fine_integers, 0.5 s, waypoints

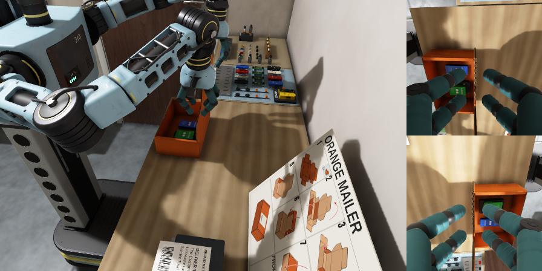R 515 -114 228, -3 14 -99, -100 4 4, 19, tips 19 -18 131, 19 18 131, -19 17 131, -19 -18 131. L 525 162 227, -4 -14 -99, 100 -4 -3, 20, tips 18 18 131, 19 -18 131, -19 -18 131, -19 18 131. Base. Camera 608 -689 634, -10 74 -66, 99 14 0
51486,-11415,22760,-21207,22052,1874,1918,1851,-1772,13063,1857,1766,13071,-1857,1740,13066,-1857,-1796,13109,52471,16179,22687,22066,21265,-1907,1991,1849,1815,13125,1857,-1797,13122,-1857,-1795,13083,-1857,1791,13103,0,0,0

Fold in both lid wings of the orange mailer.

51422,-11437,19284,-21208,22047,1879,1098,1851,-1372,13063,1857,1366,13071,-1857,1340,13066,-1857,-1296,13109,52330,16178,19304,22067,21269,-1910,941,1849,1221,13127,1857,-1297,13122,-1857,-1394,13083,-1857,1291,13103,-3,-2,2
